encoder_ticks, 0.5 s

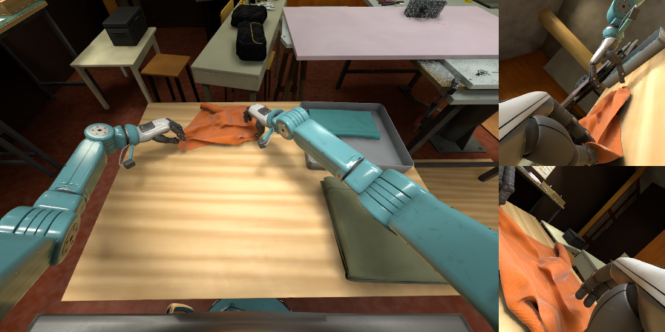R joints 60 9 -53 59 34 -30 9, 698 -11 769, 32 20 -93, 79 49 38, 50, tips 15 14 124, 21 79 125, 4 79 126. L joints 47 26 -15 52 100 -59 -84, 645 238 762, 32 -45 -84, -49 68 -55, 0, tips 15 -39 126, 21 -53 126, 5 -50 127. Torso joints 228. Base. Head 0 55. Camera 173 0 1271, 57 0 -82, 0 -100 0
2727,2149,1447,2718,2430,1707,2149,50,15,14,124,21,79,125,4,79,126,2578,2346,1872,2638,3191,1375,1091,0,15,-39,126,21,-53,126,5,-50,127,228,0,0,2048,2048,2674

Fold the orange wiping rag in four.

2730,2111,1411,2583,2512,1797,2078,50,14,14,124,21,79,125,4,79,126,2622,2299,1874,2458,3210,1356,965,0,19,-77,106,19,-29,114,5,-35,119,259,0,0,2048,2047,2674
